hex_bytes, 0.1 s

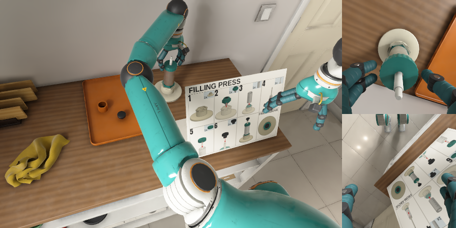R 403 474 366, 0 100 0, -91 0 42, 126, tips 0 -75 146, 12 74 147, -12 74 147. L 54 603 708, -1 100 0, -80 -1 -60, 69, tips 0 44 145, 12 -42 147, -12 -42 147. Base. Camera 772, 7 80 59, 100 -9 0

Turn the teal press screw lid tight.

8008008008008008000008008008008008008008008008008008008008008008007608007DF80080081F80080081F800800800800
